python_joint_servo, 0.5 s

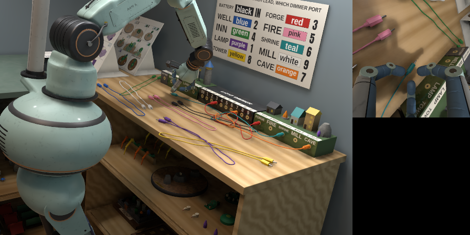R joints -13 51 85 -130 -46 121, 544 270 41, -4 57 -82, 84 47 29, 27, tips 0 -22 133, 19 10 133, -19 11 133. Torso joints 311. Base. Camera -437 -1158 539, 54 77 -34, 84 -54 11
arm.servo_j([-0.219, 0.886, 1.479, -2.272, -0.805, 2.107])
arm.gripper.move(0.027)
arm.move_thumb(0.000, -0.022, 0.133)
arm.move_index(0.019, 0.010, 0.133)
arm.move_middle(-0.019, 0.011, 0.133)
torso.move(0.311)
base.move(0.000, 0.000, 0.000)

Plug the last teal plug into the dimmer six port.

arm.servo_j([-0.247, 0.967, 1.412, -2.257, -0.780, 2.097])
arm.gripper.move(0.028)
arm.move_thumb(0.000, -0.022, 0.132)
arm.move_index(0.018, 0.010, 0.133)
arm.move_middle(-0.019, 0.010, 0.133)
